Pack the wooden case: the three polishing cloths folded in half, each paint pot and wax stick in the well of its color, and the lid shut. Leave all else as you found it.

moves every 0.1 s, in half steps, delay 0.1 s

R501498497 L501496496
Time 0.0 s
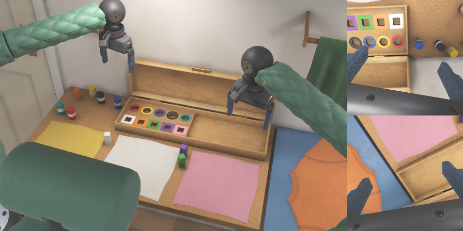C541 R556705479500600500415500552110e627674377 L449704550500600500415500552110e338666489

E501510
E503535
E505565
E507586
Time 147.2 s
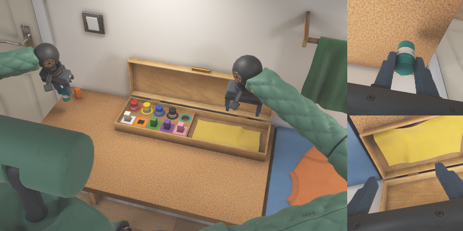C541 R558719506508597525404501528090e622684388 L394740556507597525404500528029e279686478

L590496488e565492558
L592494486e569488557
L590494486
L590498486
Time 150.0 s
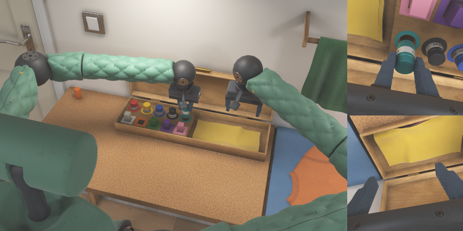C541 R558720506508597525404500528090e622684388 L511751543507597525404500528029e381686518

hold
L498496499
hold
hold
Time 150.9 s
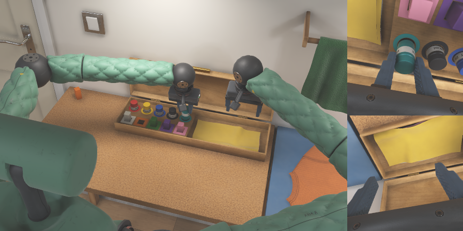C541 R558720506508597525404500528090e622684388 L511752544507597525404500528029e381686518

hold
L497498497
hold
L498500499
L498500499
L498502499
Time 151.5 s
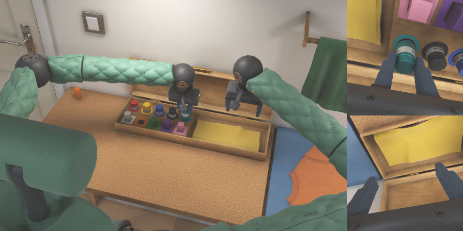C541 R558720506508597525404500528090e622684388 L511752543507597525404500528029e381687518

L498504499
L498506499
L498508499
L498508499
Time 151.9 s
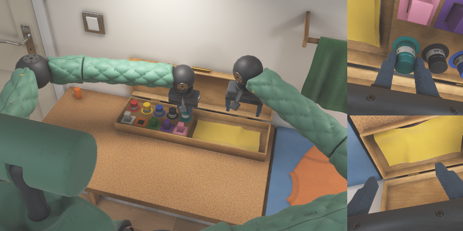C541 R558720506508597525404500528090e622684388 L511754543507597525404500528029e381687518

L498508499
L498506499
L498506499
L498504499
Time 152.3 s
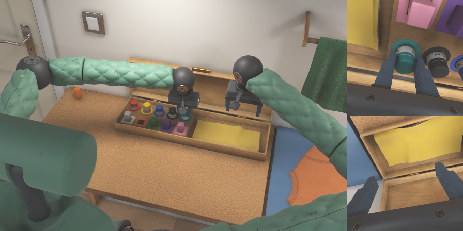C541 R558720506508597525404500528090e622684388 L511756544507597525404500528029e381689518

hold
hold
L498498499500500500510
L498498499500500500508
hold
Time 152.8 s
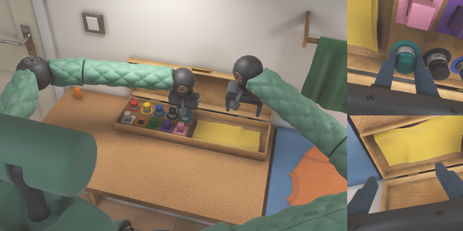C541 R558720506508597525404500528090e622684388 L511757544507597525404500528035e381689518

hold
hold
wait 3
L498478499e510492499
L498458499
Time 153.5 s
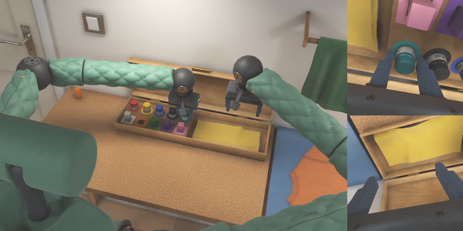C541 R558720506508597525404500528090e622684388 L510757544507597525404499528037e381690518

L494440500501502498500
L484438501
L462450507499506498500
L443468512500508500500e456494500
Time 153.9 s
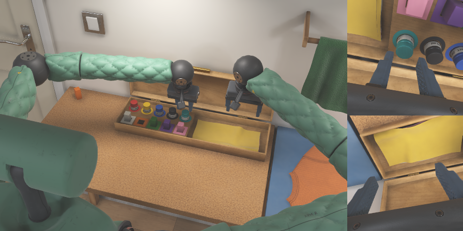C541 R558719506508597525404500528090e622684388 L509746544508596525404500529037e376683518

L428484519500510500500e439500499
L422490518502512499500e432502497
L418498520502514499500e427508494
L420494519502514499500
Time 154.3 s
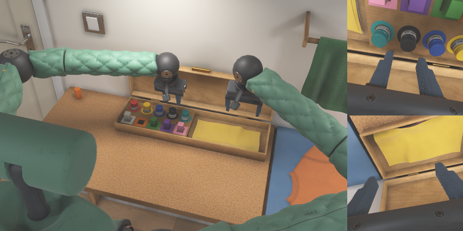C541 R558720506508597525404500528090e622684388 L496743547510596525407500536037e365682518

L420494517500512500500
L418496518500512500500
L418498520502512499500e432510487
L418496520502512499503e428508483
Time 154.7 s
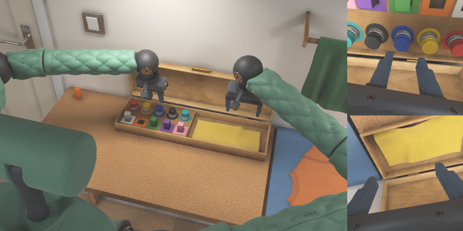C541 R558719506508597525404500528090e622684388 L480743551513596525410500544037e348683515

L420494517502512499500e437508483
L422496517500512500500e436514481
L420496519499514498500e438508479
L420498519501512498500
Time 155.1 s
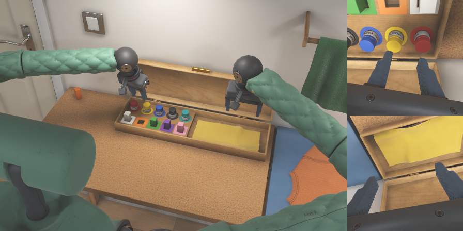C541 R558719506508597525404500528090e622684387 L463742555515596525415500552040e332684511

L419496522502512499500
L421496521502514499500
L422498527502514499500
L423500529502514499500e453508476
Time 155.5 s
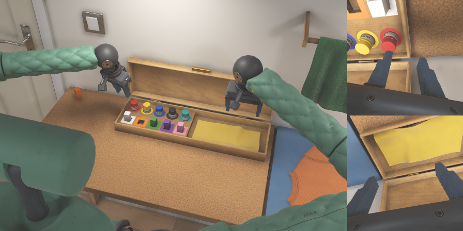C541 R558719506508597525404500528090e622684387 L447742560519595524420500560040e317685505

L424498533500516500500
L424498533501516498500
L424498533501514498500
L424500533502514499500
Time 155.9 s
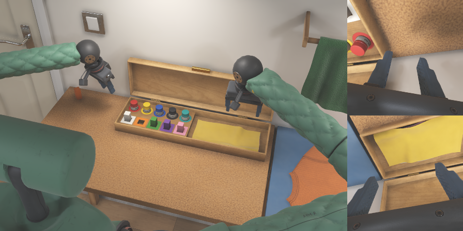C541 R558720506508597525404500528090e622684387 L430742567523595523428501570040e303687497

L426498532502516499500e469508480
L426498532501516498500e472508481
L426498532501514498500e474506481
L426500532502514499500
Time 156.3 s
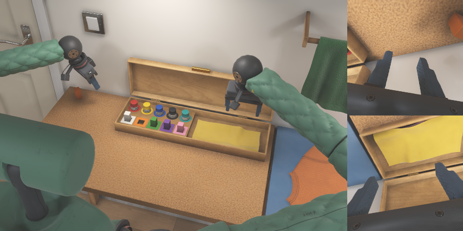C541 R558719506508597525404500528090e622683387 L414742575526594520436501577040e294688491

L427504529502514499500
L434502530502514499500
L450526521500510500500
L468544511500506500500
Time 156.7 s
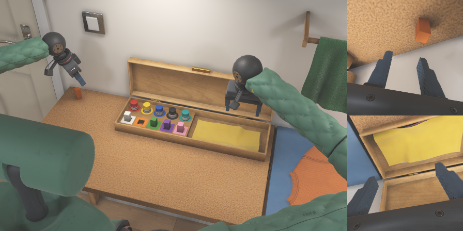C541 R558719506508597525404500528090e622684387 L401744580528594519444500583040e289690487

L483554505500504500500e506520505
L492556502e508520506
L498548499e511516509
L499534498
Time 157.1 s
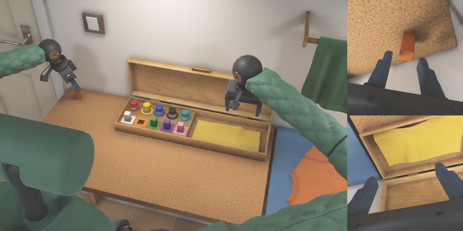C541 R558719506508597525404500528090e622684387 L397756583529594518447501584040e288694486

L499516498
L501502498
hold
hold
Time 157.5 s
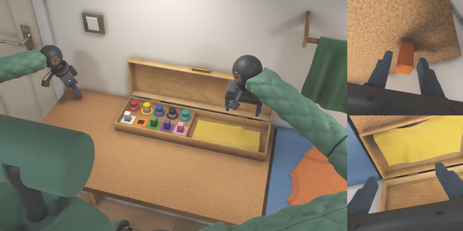C541 R558719506508597525404500528090e622684388 L397760583529594518446501584040e288695486

hold
hold
L501498498
L503496497
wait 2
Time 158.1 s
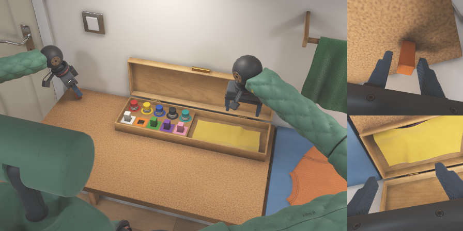C541 R558719506508597525404500528090e622684388 L397760582529594518446501584040e288695486

L499498498
hold
L499498498502500499496
hold
L499496498500500500500
L499496498500500500496
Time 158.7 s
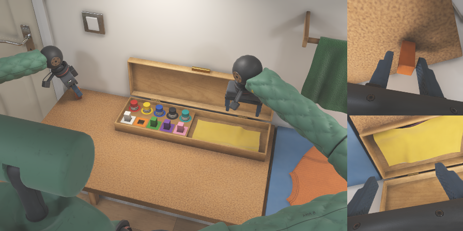C541 R558719506508597525404500528090e622684388 L397760582529594519446500584036e288695486

hold
L501496498500500500496
hold
L499496498500500500496
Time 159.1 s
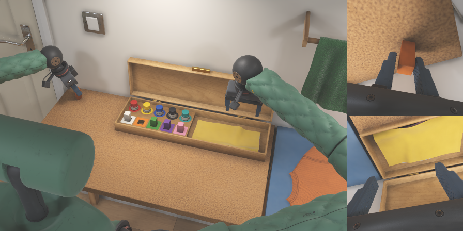C541 R558719506508597525404500528090e622684388 L397760582529594518446500584028e288695486

hold
L499498498500500500496
hold
L501498498500500500496
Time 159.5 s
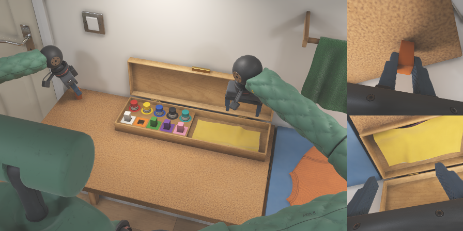C541 R558719506508597525404500528090e622684388 L397760582529594518446500584021e288695486

hold
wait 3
L501476498500498500500
L501452498500494500500
L503426497500492500500
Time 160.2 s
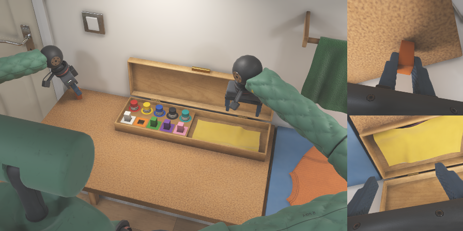C541 R558720506508597525404501528090e622684388 L397757582529594518446500584021e288694486

L507416494500490500500e511476509
L521426486500488500500e519472515
L538444474500484500500
L557470460501482502500
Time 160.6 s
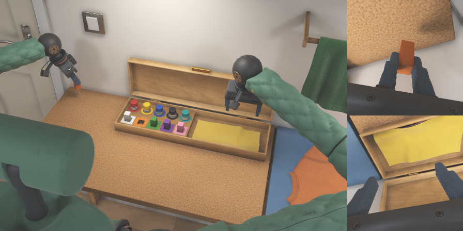C541 R558719506508597525404500528090e622684387 L399744581528594520440500580021e288690486

L568482455500480500500
L579494450500480500500
L579496448500480500500e546496535
L578496446500480500500e547490534
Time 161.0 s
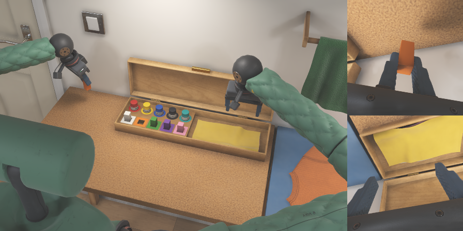C541 R558719506508597525404500528090e622684388 L413740573524594524429500571021e293688490

Re498504509 L578494446500480500500
L579496448500480500500
L579492448500478500500
L576500447499478498500
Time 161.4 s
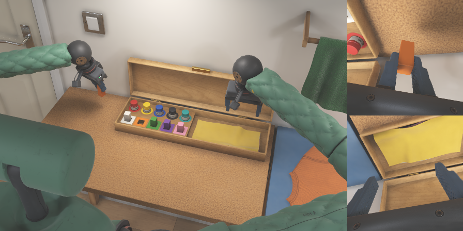C541 R558719506508597525404500528090e622684388 L431740561520594528419500558021e304684498

L577496449499480498500
L575496449500480500500
L577496449500480500500
L576496447500480500500e580496537
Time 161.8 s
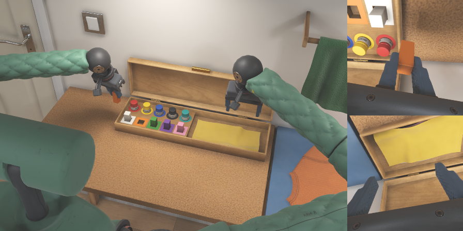C541 R558720506508597525404500528090e622684387 L447740550515594531411500545021e318684505

L573498450500480500500e583490534
L568504453500480500500
L557518460500484500500
L538534472500490500500
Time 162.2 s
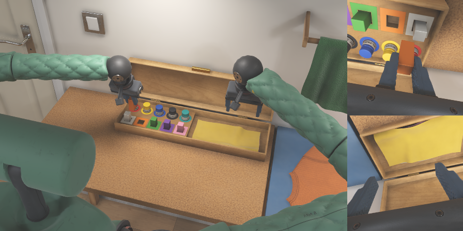C541 R558720506508597525404500528090e622685388 L461740541511594532406500533021e329682510

L520550482499494498500
L506548492
L501538496
L499518498
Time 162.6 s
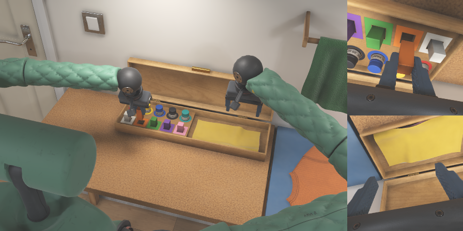C541 R558720506508597525404500528090e622684388 L467749538510594533404500528021e336687512

Le511500503
hold
hold
L496496499500500500500
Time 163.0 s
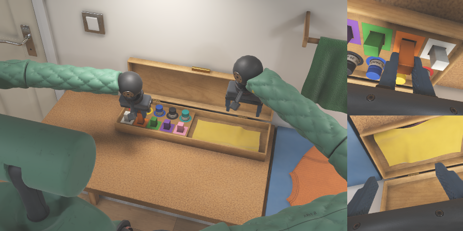C541 R558720506508597525404500528090e622685387 L467752537510594533404500528021e336687512

hold
L496498499
L494498500
hold
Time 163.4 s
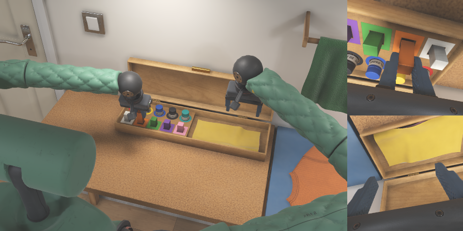C541 R558720506508597525404500528090e622685388 L467752538510594533404500528021e336687512

hold
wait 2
L500498500
L502500501
L501504502
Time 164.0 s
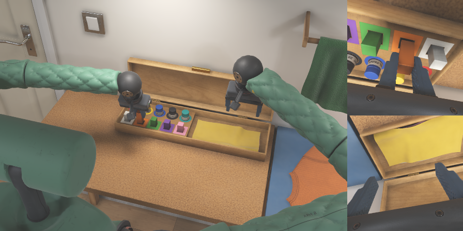C541 R558720506508597525404500528090e622685388 L467752538510594533404500528021e336687512

L498504501
L498504499
L498504499
L498506499
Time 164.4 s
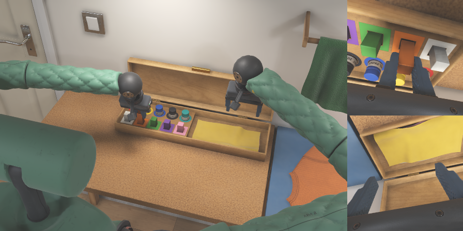C541 R558720506508597525404500528090e622685388 L467754538510594533404500528021e336688512

L498508499
L499508498
L499508498
L498508499
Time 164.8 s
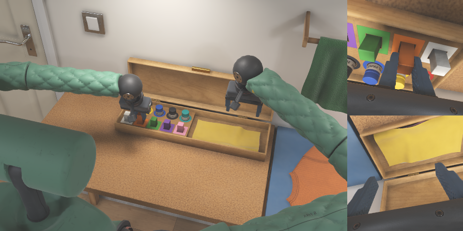C541 R558720506508597525404500528090e622685388 L467756538510594533404500528021e336689512

L498508499
L498504499
L498502499
L498500499
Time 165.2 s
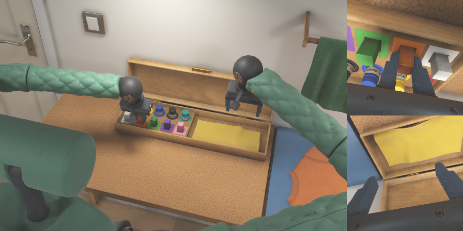C541 R558720506508597525404500528090e622685388 L467758538510594533404500528021e336690513

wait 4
L499498498
hold
hold
L499498498500500500511
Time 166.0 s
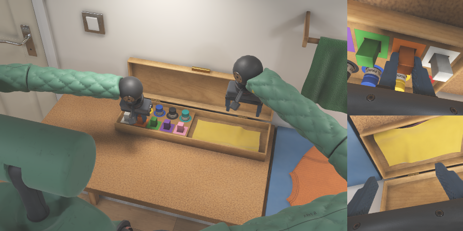C541 R558720506508597525404500528090e622685388 L467758538510594533404500528021e336691513

hold
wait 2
L498498499
hold
hold
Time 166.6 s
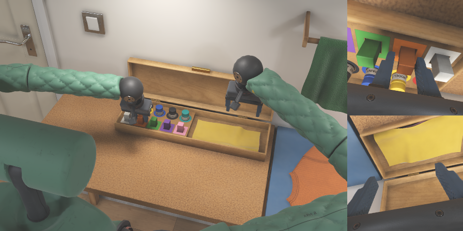C541 R558720506508597525404500528090e622685388 L467758538509594533404500528032e337691513

R496496499 L498494499
R490490507 L498484499
R482484516502500499500 L498472499
R472476527 L497458497
R466472533502500499503e482484551 L494448495500500500503
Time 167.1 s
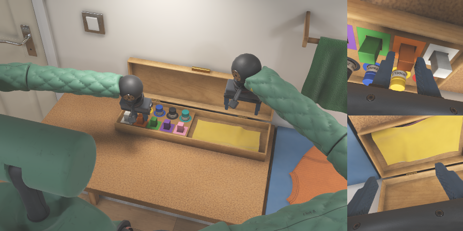C541 R556718508508597525404500528090e621684390 L467756538509594533404500528032e336690513

R463470536504500499500 L490446495500504500500
R463468536 L485448492502506499508e486480496
R463470536 L477454486502508499500e477480492
R463470536502500499500 L472462481500512500508
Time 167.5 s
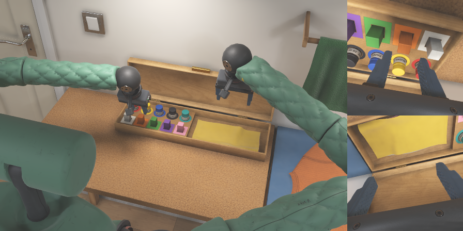C541 R550713515508596527404500528093e618680399 L466745537510594533405500530041e334685512

R464472535504500499500 L463468480500514500500
R463470538 L460468476501516498508
R465474537504500499503 L457472475499518498500
R466476539 L455472474500518500508
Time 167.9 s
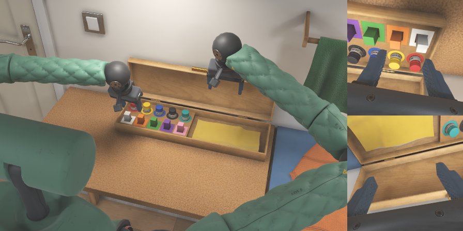C541 R543708523508596528404500528093e613677409 L459738533514593533408500539057e325682508

R466478539 L455472474500518500500
R466482541502500499500 L455472474502518499509
R469488542504500499500 L457474473502518499500e455494475
R469492544 L457474473500518500508
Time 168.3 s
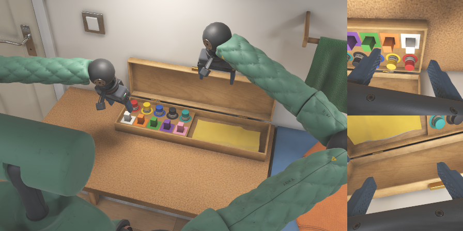C541 R536704532509595529404500528096e608675418 L450733528519593531414500551074e314681503

R472494546504500499500 L455472474500518500500
R474498545 L455474474500518500509
R475502545 L457474473500518500500
R476504545502500501500 L458472471500518500508
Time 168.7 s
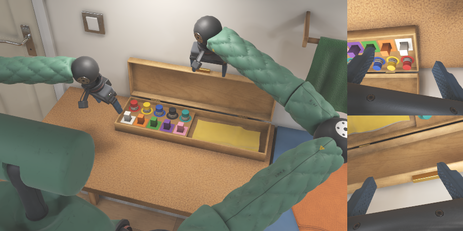C541 R530703542509595531404500528096e602674427 L441728523523593529421500562091e303679496

R479510542504500501500 L459472472502518499500
R484514538504500499500 L457472473502518499507
R489518532 L459476474500518500500
R491518528 L466476475500516500503
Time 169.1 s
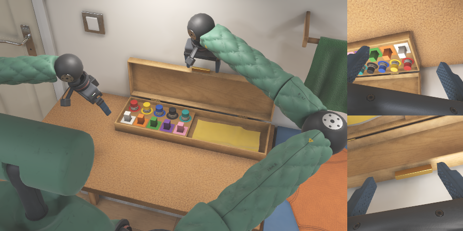C541 R525706552509594532404500528096e596676436 L430722517527593526431500573106e289679486

R495518518 L475482480500512500500e475500480
R500514513 L481486485500508500500e483494484
R501506504 L491492492e494498495
Le503504503
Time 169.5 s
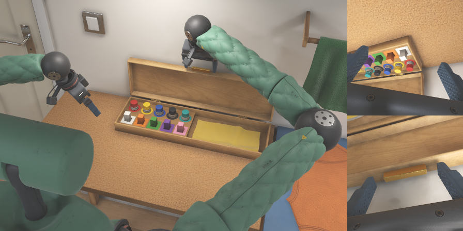C541 R524710556510594533404500528096e594677438 L425720514529593524437500578109e285678482

L501496498
hold
hold
hold
R503496497
